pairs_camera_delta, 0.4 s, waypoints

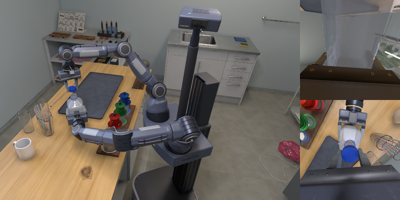R -455 -65 1257, -6 82 56, -82 28 -49, 43. L -466 58 1348, -37 -55 75, -93 16 -33, 89. Base. Camera 992, 6 -82 -57

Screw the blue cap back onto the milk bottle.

R: position x=+0 y=+0 z=+0 grip=-4 | L: position x=+0 y=+1 z=+0 rotation rx=+0.0 ry=+0.0 rz=-0.1 grip=-3 | base forward=+0 left=+0 turn_left=+0.0
